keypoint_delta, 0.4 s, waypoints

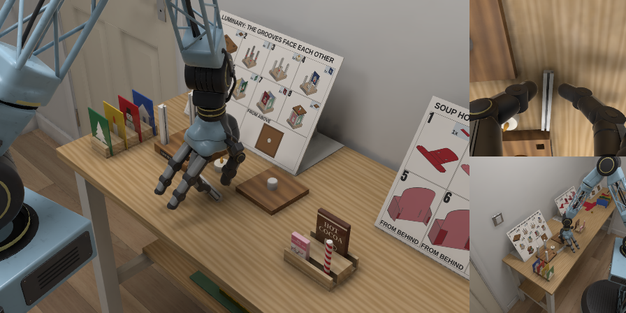R -50 825 1102, 2 100 1, -84 2 -55, 27, tips 0 -26 176, 30 125 157, 0 24 178, -30 124 157. Camera 875, 0 57 82, 100 1 0

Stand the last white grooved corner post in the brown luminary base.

R500523500497501497504501502t500503500i500499500m500498500r500501500
